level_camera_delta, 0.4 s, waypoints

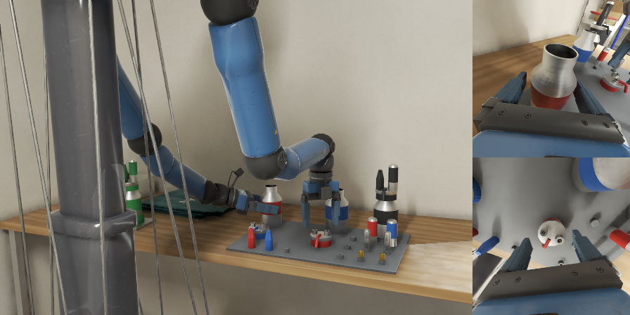R 235 422 1371, 0 100 0, 98 0 20, 80. L 106 423 1571, 96 26 11, 11 0 -99, 94. Base. Camera 1338, 0 16 99, 100 3 0

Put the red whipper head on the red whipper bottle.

R500500500500500500500 L500500500500500500466 B500500500
